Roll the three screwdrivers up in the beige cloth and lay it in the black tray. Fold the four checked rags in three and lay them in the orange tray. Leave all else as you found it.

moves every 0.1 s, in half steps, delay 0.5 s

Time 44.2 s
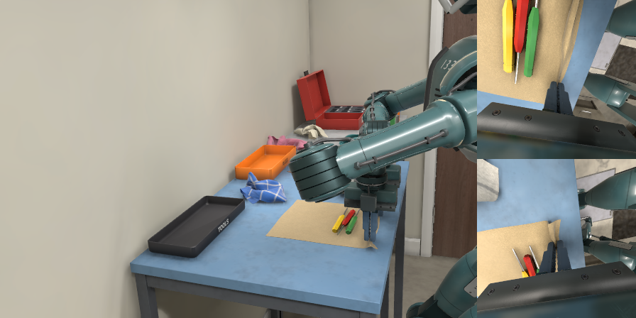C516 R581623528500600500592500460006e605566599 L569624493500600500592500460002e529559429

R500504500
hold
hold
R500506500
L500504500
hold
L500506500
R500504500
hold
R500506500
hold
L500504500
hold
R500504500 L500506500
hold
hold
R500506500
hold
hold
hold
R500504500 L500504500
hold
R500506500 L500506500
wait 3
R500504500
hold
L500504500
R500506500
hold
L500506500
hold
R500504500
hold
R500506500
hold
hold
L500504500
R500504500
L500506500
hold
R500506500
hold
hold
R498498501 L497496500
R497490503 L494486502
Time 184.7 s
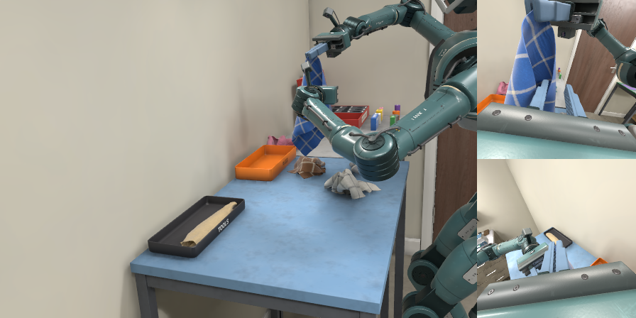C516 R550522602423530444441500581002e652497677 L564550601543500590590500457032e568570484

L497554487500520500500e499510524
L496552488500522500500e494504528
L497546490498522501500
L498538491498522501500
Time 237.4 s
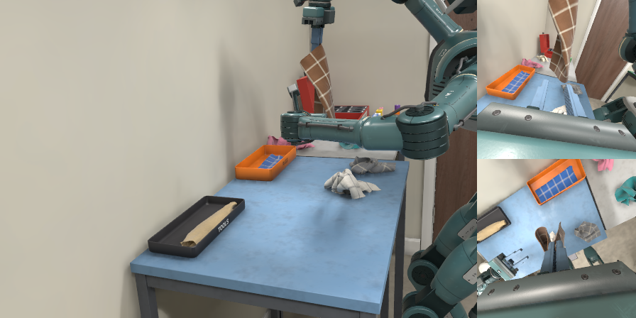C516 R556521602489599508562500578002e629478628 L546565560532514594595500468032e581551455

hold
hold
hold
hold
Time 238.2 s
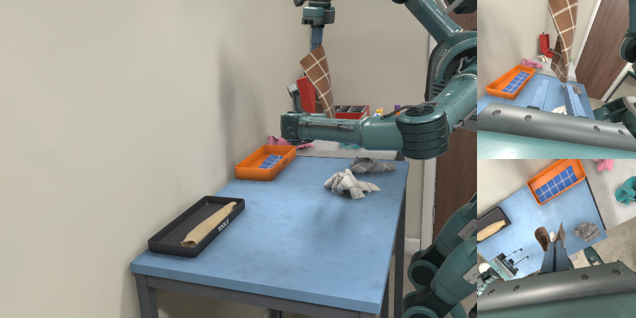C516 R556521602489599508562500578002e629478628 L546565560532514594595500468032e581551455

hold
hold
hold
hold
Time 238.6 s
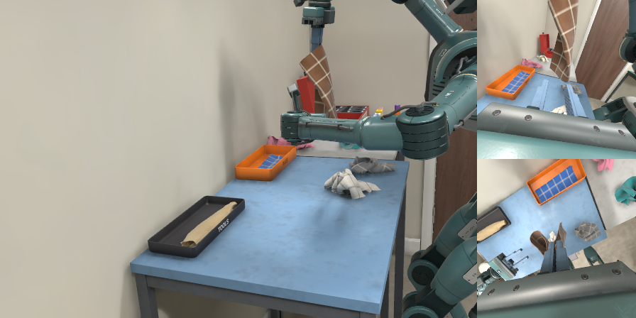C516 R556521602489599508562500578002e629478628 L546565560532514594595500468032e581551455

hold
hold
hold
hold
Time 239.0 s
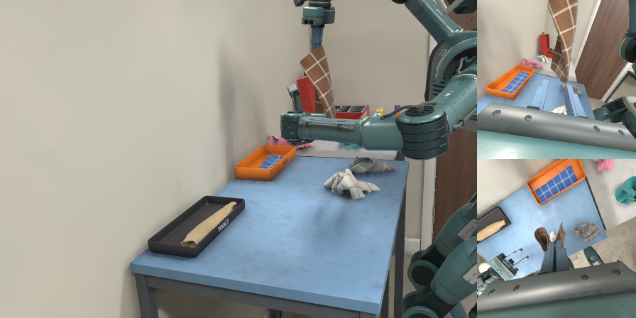C516 R556521602489599508562500578002e629478628 L546565560532514594595500468032e581551455

hold
hold
hold
hold
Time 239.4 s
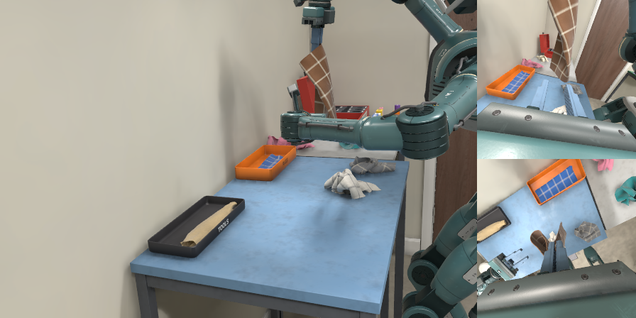C516 R556521602489599508562500578002e629478628 L546565560532514594595500468032e581551455

hold
hold
hold
hold
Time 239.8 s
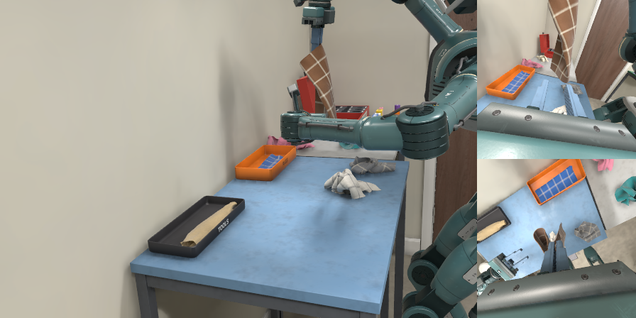C516 R556521602489599508562500578002e629478628 L546565560532514594595500468032e581551455

hold
hold
hold
hold
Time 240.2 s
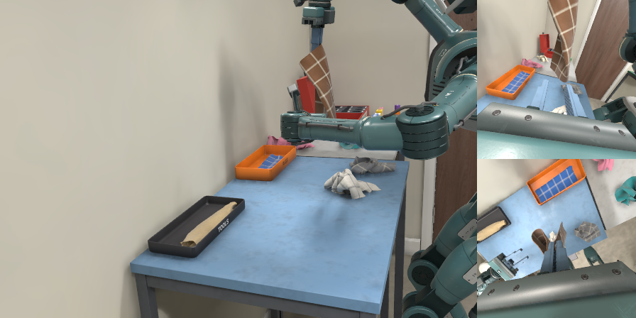C516 R556521602489599508562500578002e629478628 L546565560532514594595500468032e581551455

hold
hold
hold
hold
hold
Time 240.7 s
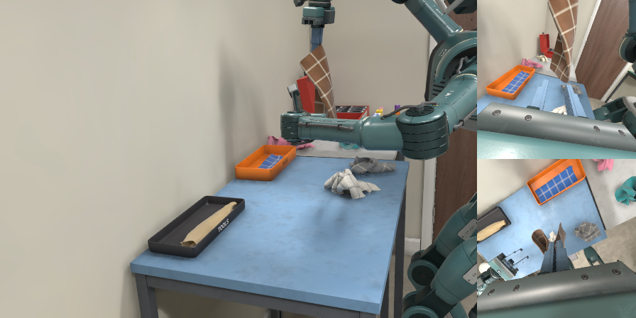C516 R556521602489599508562500578002e629478628 L546565560532514594595500468032e581551455

R498500501501486504500
R498502501502472509500
R498500501503466510500
R497500500503466510500
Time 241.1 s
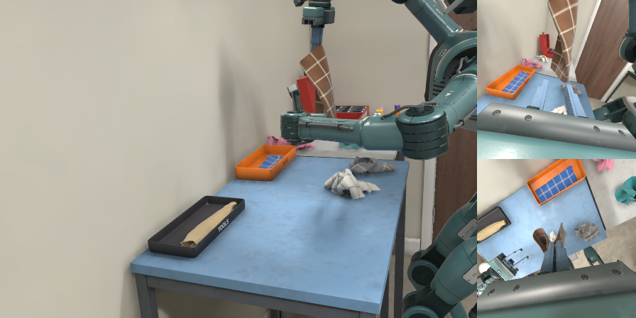C516 R556521602489599508562500578002e629478628 L546565560532514594595500468032e581551455

R497500500502468512500
R498500501502468512500
R498500501503466510500
R498500501503466510500
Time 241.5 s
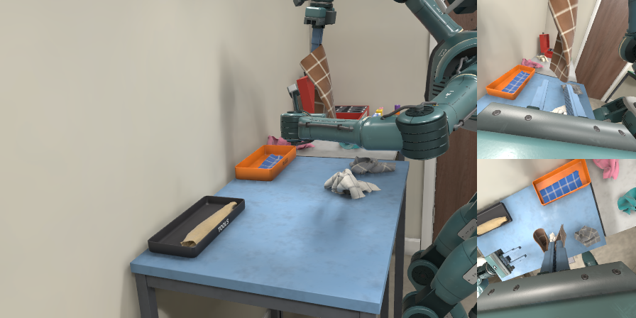C516 R556521602484598508552501586002e631477630 L546565560532514594595500468032e581551455

R497500500503468510500
R498500501503468510500
R498500501503466510500
R498502501500466510500
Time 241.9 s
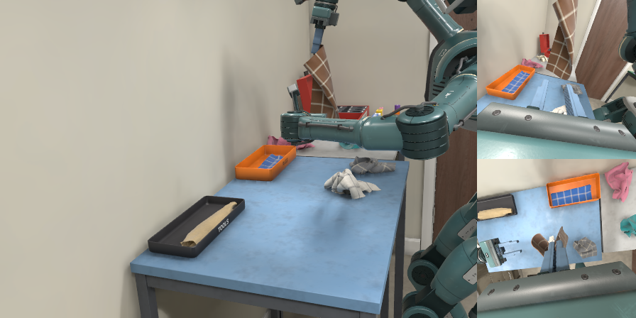C516 R555521603476597506532503595002e634476635 L546565560532514594595500468032e581551455

R499502498498468510500 L500498503502504499500
R499500498498466510500e508508529 L499492506503508497500
R496500498496466508500 L498486510503510497500e485516520
R496500498496468508500 L496480514504510499500e483520524
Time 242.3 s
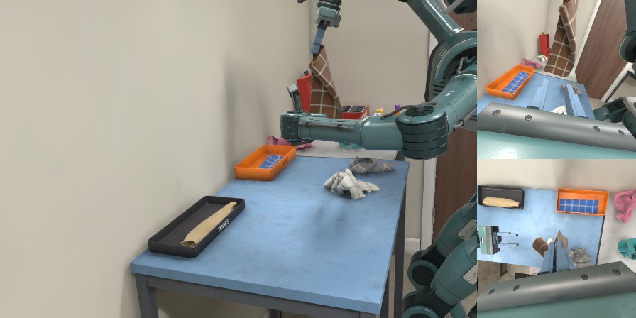C516 R555521603466594501505501600002e636476641 L546565560532514594595500468032e581551455

R497502500495468509500 L494478518504510499500e480522529
R497502500494466508500 L494472521504510499500e478522533
R496500501494466508500 L492472522503510497500e476522537
R496500498496466508500 L489472522503510497500e476522540
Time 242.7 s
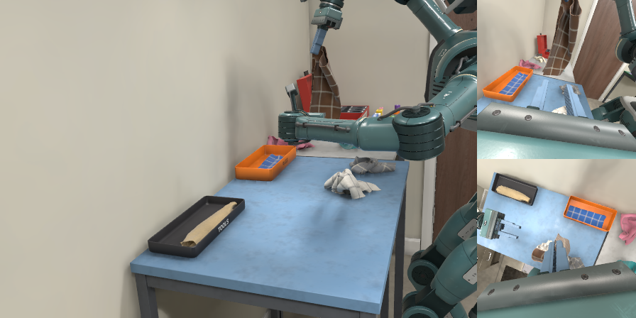C516 R554521603460591491480501598002e638478647 L545563561535512593593499465032e579552456

R496500498496466508500 L491470520505510496500e477522542
R497500497495466509500 L492472519505510496500e480520542
R499498498494466508500 L494480515504510499500e482516538
R500500497495468507500 L497486513504510499500e485514533
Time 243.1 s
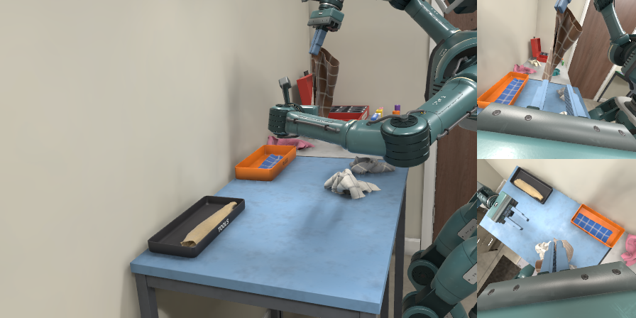C516 R553521603458588478457502590002e639482655 L544558565542509590591500458032e575557462

R500500500497480505500 L498492507
hold
hold
hold
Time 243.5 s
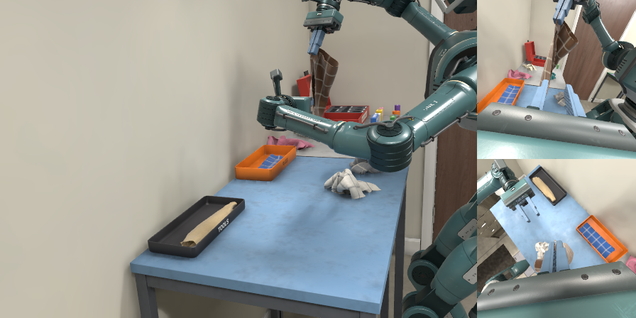C516 R553521602459585465436501577002e637488660 L542552569549505587587499451032e571561471

hold
hold
hold
hold
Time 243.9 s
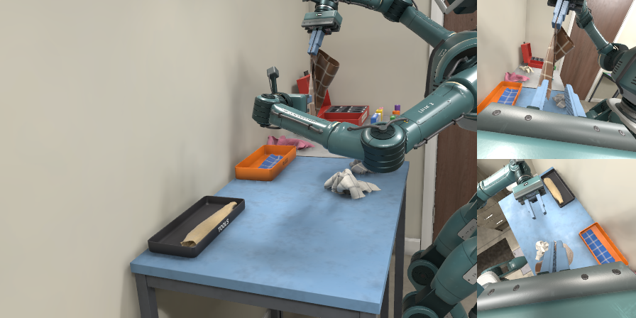C516 R553521602461583459427500568002e636492663 L542551570552504585585500448032e569563475

hold
hold
hold
hold
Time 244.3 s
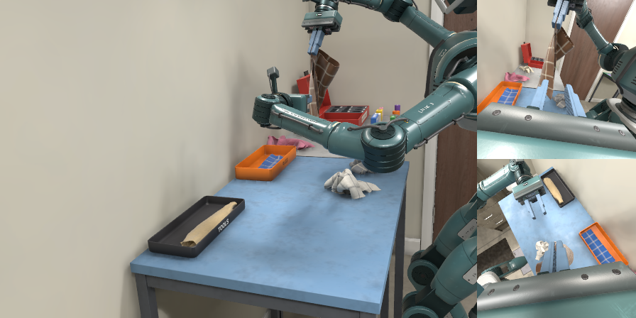C516 R553521602461583459427500569002e636492663 L542551570552504585585500448032e569563475

hold
hold
hold
hold
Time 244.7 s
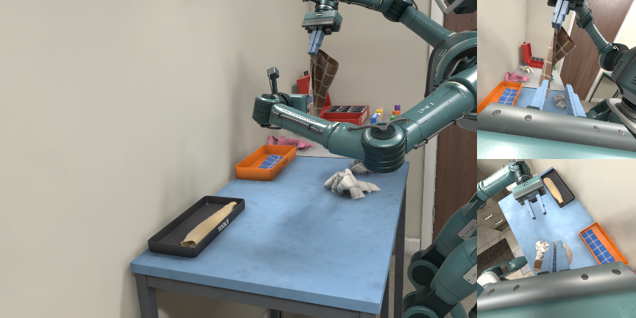C516 R553521602461583459427500569002e636492663 L542551570552504585585500448032e569563475

hold
hold
hold
hold
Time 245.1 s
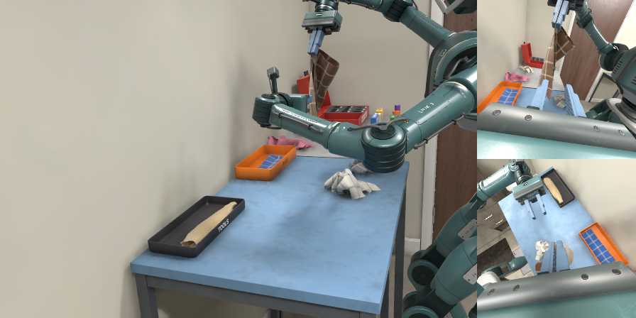C516 R553521602461583459427500569002e636492663 L542551570552504585585500448032e569563475

hold
hold
hold
hold
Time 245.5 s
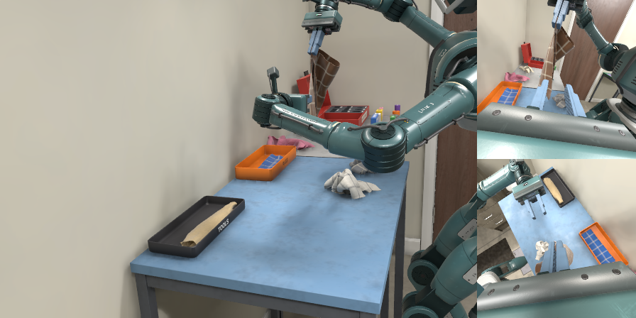C516 R553521602461583459427500569002e636492663 L542551570552504585585500448032e569563475

L511490507502492499500e511510488
L523480515502482499500e522518477
L532472520502476499500e527518470
L533468522503476500500e526514471
L536468525503478500500e520500471
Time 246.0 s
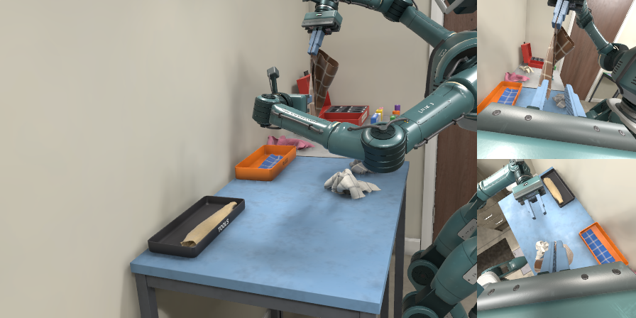C516 R553521602461583459427500569002e636492663 L542551570552504585585500448032e569563475

L536470528504478499500e515492475
L531476532503478497500
L525482534502478499500
L520490540502480499500
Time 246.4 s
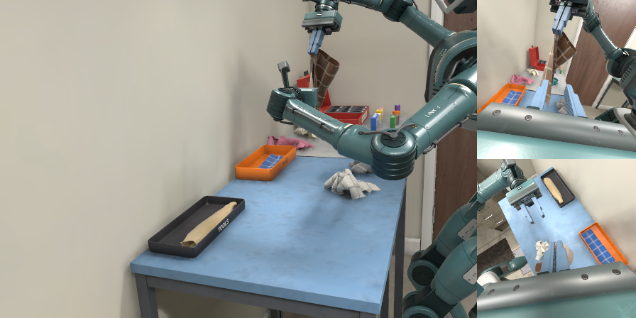C516 R553521602461583459427500569002e636492663 L547546574541503591591500459032e572566471

L516496549503484500500
L512500550501486502500
L508500542500488500500
L506500523
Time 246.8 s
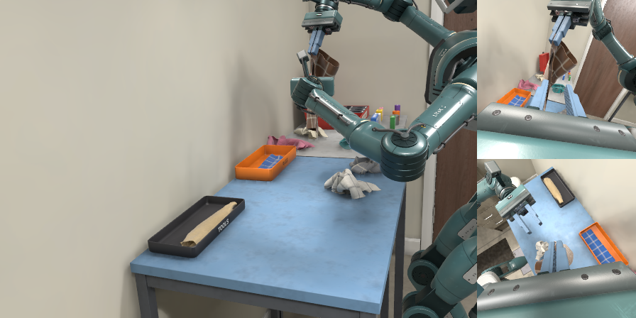C516 R553521602461583459427500569002e636492663 L554541580525500597597500475032e576565466

hold
hold
hold
L505500506
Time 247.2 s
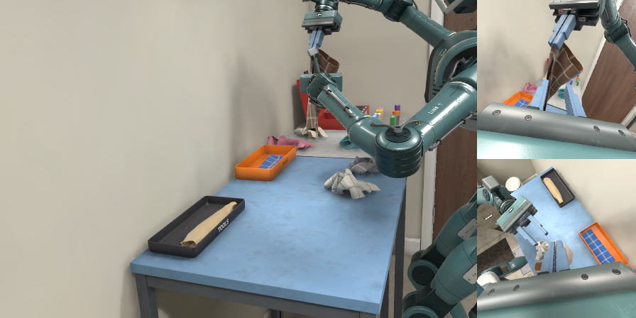C516 R553521602461583459427500569002e636492663 L557540590513500599599500487032e574563467

L510498515
L511498530
L507500541e476486527
L503502544500498500500e475484533
L500500541
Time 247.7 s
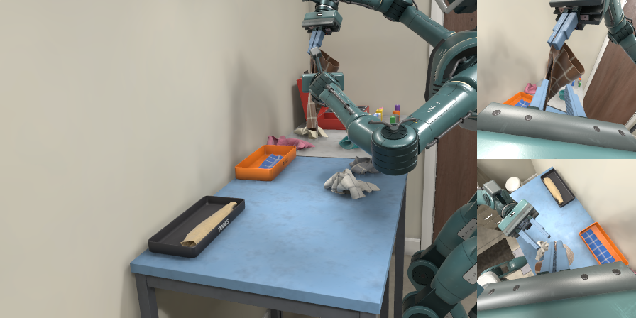C516 R553521602461583459427500569002e636492663 L558540592512500599599500488032e573562469

L500500526
hold
hold
hold
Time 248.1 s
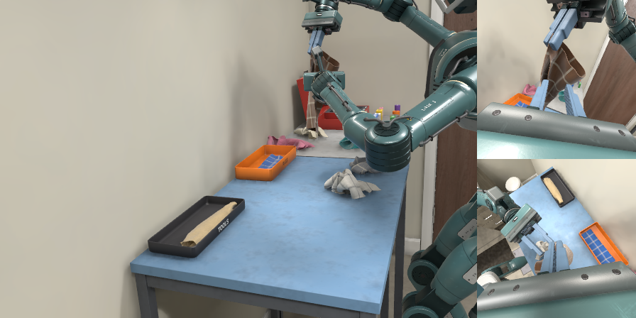C516 R553521602461583459427500569002e636492663 L560540598512500599599500488032e569561473

hold
hold
hold
hold
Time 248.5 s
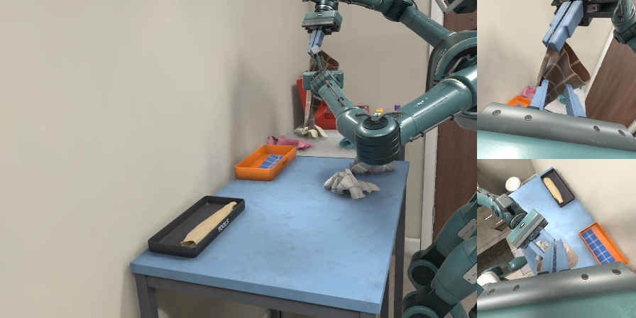C516 R553521602461583459427500569002e636492663 L560540603511500599599500489032e566560477

hold
hold
hold
hold
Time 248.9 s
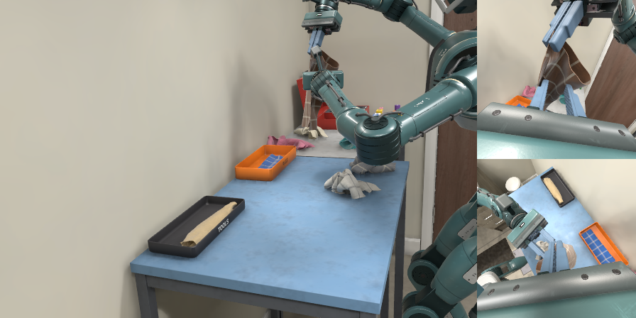C516 R553521602461583459427500569002e636492663 L560540603511500599599500489032e566560477

hold
hold
L497500487
L493500475
